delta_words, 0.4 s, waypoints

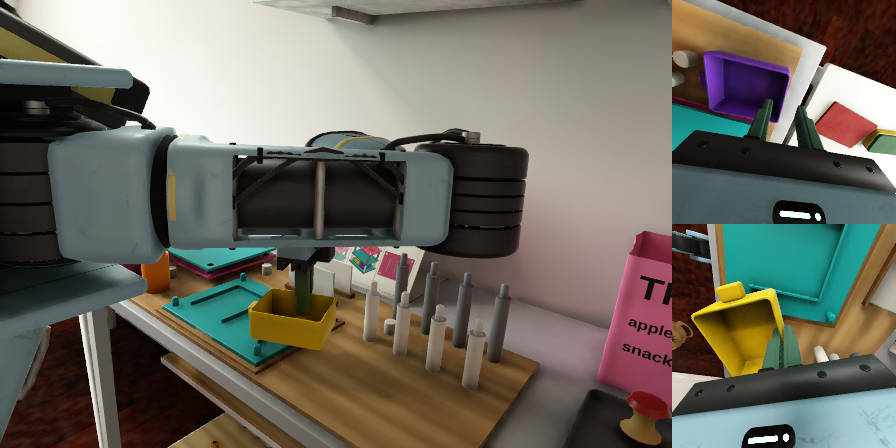R -35 329 648, 2 100 0, 26 0 96, 2. L -493 334 983, 1 100 0, -83 0 56, 32. Base. Camera 417, 1 29 96, 100 -5 0

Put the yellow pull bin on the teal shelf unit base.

R left 88 down 1 away 67 ccw 37 close 2 L right 0 B500500500
